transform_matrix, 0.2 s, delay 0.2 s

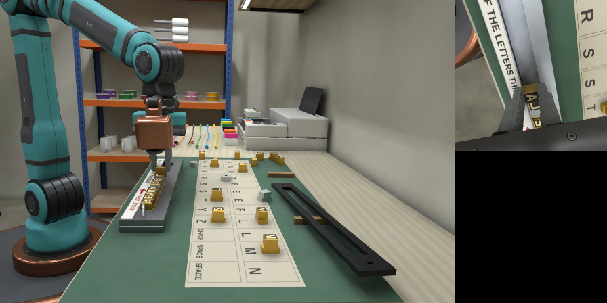R 487 -171 61, 0 0 -100, 97 26 0, 19. Camera 777 -855 263, -19 96 -22, 98 20 3
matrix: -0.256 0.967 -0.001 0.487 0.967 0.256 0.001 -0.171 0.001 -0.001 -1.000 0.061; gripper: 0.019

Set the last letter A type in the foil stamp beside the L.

matrix: -0.256 0.967 -0.002 0.489 0.967 0.256 0.001 -0.176 0.001 -0.001 -1.000 0.047; gripper: 0.000
